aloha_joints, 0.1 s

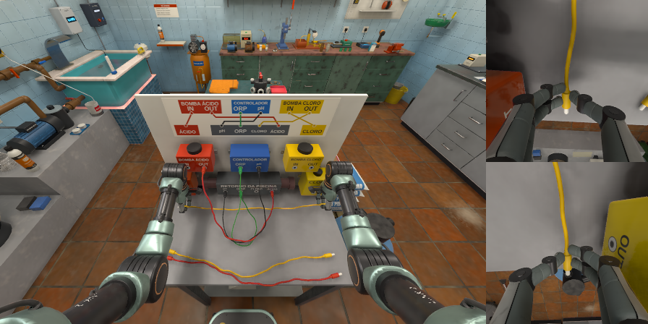R joints 26 14 70 8 -96 -6, 555 -362 54, 1 -7 -100, 100 1 1, 5, tips 0 -11 144, 12 9 146, -12 12 147. L joints 23 1 76 -3 -99 0, 542 260 53, 0 7 -100, -100 -1 0, 5, tips 0 11 143, 12 -10 146, -12 -12 146. Torso joints 859. Base. Head 0 46. Camera 135 0 762, 70 0 -72, 0 -100 0
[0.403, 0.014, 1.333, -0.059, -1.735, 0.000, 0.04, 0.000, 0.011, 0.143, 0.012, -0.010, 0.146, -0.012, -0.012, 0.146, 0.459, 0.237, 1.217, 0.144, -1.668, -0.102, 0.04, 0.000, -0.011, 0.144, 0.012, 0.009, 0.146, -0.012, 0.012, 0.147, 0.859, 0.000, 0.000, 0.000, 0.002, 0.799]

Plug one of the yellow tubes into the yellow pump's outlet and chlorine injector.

[0.401, 0.024, 1.343, -0.032, -1.744, 0.004, 0.00, 0.000, -0.018, 0.125, 0.012, 0.015, 0.133, -0.012, 0.013, 0.132, 0.455, 0.239, 1.228, 0.146, -1.675, -0.101, 0.00, 0.000, 0.020, 0.124, 0.012, -0.016, 0.132, -0.012, -0.017, 0.132, 0.859, 0.000, 0.000, 0.000, 0.002, 0.799]
